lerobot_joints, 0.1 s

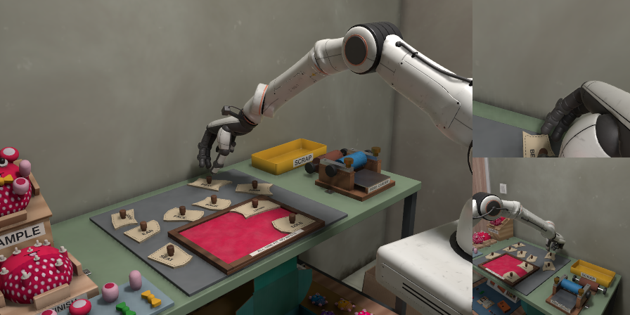R joints -7 58 63 42 23 -38, 900 202 877, 7 35 -93, 99 8 11, 31, tips 21 41 176, 34 93 178, 9 93 178, -14 57 94, -30 55 85. Torso joints 536. Camera -414 760 1416, 84 -42 -34, -46 -89 -4
{"j1.pos": -6.7, "j2.pos": 58.4, "j3.pos": 62.6, "j4.pos": 42.0, "j5.pos": 22.7, "j6.pos": -37.6, "grip.pos": 22, "thumb_x.pos": 20.8, "thumb_y.pos": 40.8, "thumb_z.pos": 176.5, "index_x.pos": 34.2, "index_y.pos": 92.6, "index_z.pos": 178.2, "middle_x.pos": 9.2, "middle_y.pos": 92.6, "middle_z.pos": 177.6, "ring_x.pos": -13.8, "ring_y.pos": 57.5, "ring_z.pos": 93.8, "little_x.pos": -30.0, "little_y.pos": 55.3, "little_z.pos": 84.8, "t1.pos": 536.4}

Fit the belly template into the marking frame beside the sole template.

{"j1.pos": -7.0, "j2.pos": 58.6, "j3.pos": 62.8, "j4.pos": 43.5, "j5.pos": 21.1, "j6.pos": -38.0, "grip.pos": 23, "thumb_x.pos": 20.9, "thumb_y.pos": 40.6, "thumb_z.pos": 176.5, "index_x.pos": 34.2, "index_y.pos": 92.9, "index_z.pos": 177.9, "middle_x.pos": 9.2, "middle_y.pos": 92.6, "middle_z.pos": 177.7, "ring_x.pos": -13.8, "ring_y.pos": 57.5, "ring_z.pos": 93.4, "little_x.pos": -30.4, "little_y.pos": 55.0, "little_z.pos": 84.8, "t1.pos": 536.4}
